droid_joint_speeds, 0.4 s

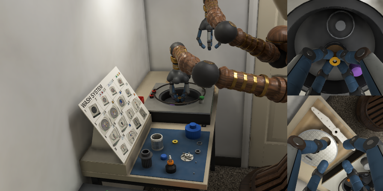R joints -43 117 61 117 52 100 10, 462 -401 1108, 0 0 -100, 10 100 0, 55, tips 0 -37 179, 37 0 179, 0 38 179, -37 0 179. L joints 20 109 -92 96 109 -86 35, 637 -46 919, 0 0 -100, -76 65 0, 17, tips 0 18 179, 18 0 178, -1 -19 178, -18 1 178. Torso joints 95. Camera 507 1494 1679, 19 -88 -43, -98 -17 -10

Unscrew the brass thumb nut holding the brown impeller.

[0.00, 0.00, 0.01, 0.01, 0.01, -0.01, 0.00, 0.72, 0.000, 0.000, 0.000, 0.000, 0.000, 0.000, 0.000, 0.000, 0.000, 0.000, 0.000, 0.000, -0.02, 0.17, -0.18, 0.00, 0.17, 0.18, 1.79, 0.99, 0.000, 0.000, 0.000, 0.000, 0.000, 0.000, 0.000, 0.000, 0.000, 0.000, 0.000, 0.000, 0.005]
